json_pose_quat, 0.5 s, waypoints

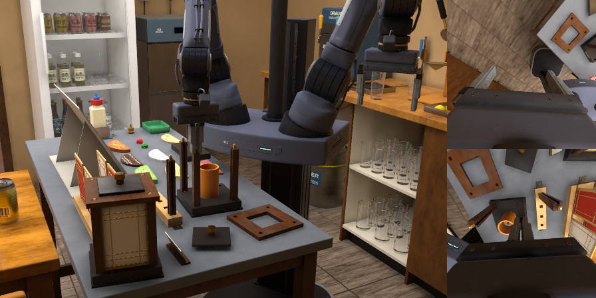R 442 -22 188, 1 0 -100, 77 -63 1, 6. L 321 422 338, 0 0 -100, 0 -100 0, 110. Base. Camera 1488 630 584, -84 -46 -31, -48 88 1
{"right": {"position": [0.442, -0.022, 0.188], "rotation": [0.001, 0.904, 0.428, 0.007], "gripper": 0.006}, "left": {"position": [0.321, 0.422, 0.338], "rotation": [0.000, 1.000, 0.000, -0.001], "gripper": 0.110}, "base": [0.000, 0.000, 0.000]}

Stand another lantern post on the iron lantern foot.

{"right": {"position": [0.442, -0.022, 0.190], "rotation": [0.003, 0.904, 0.428, -0.002], "gripper": 0.026}}
